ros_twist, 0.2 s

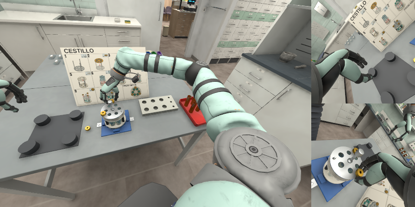R 543 -139 117, 0 0 -100, 3 100 0, 22, tips 12 22 105, 20 56 105, 5 56 105. L 588 135 202, 0 0 -100, -94 34 0, 28, tips 13 -19 105, 20 -59 106, 5 -60 106. Base. Camera 141 -53 496, 52 -47 -71, -60 -79 9

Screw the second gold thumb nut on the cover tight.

right_twist: {linear: {x: 0.001, y: 0.002, z: 0.000}, angular: {x: 0.02, y: -0.02, z: 1.87}}
right_gripper: {position: 0.022}
right_thumb: {thumb_x: 0.005, thumb_y: -0.002, thumb_z: 0.000}
right_index: {index_x: 0.000, index_y: 0.000, index_z: 0.000}
right_middle: {middle_x: 0.000, middle_y: 0.000, middle_z: 0.000}
left_twist: {linear: {x: 0.002, y: 0.001, z: -0.001}, angular: {x: 0.00, y: 0.00, z: 0.00}}
left_gripper: {position: 0.028}
left_thumb: {thumb_x: 0.000, thumb_y: 0.000, thumb_z: 0.000}
left_index: {index_x: 0.000, index_y: 0.000, index_z: 0.000}
left_middle: {middle_x: 0.000, middle_y: 0.000, middle_z: 0.000}
cmd_vel: {linear: {x: 0.000, y: 0.000}, angular: {z: 0.00}}
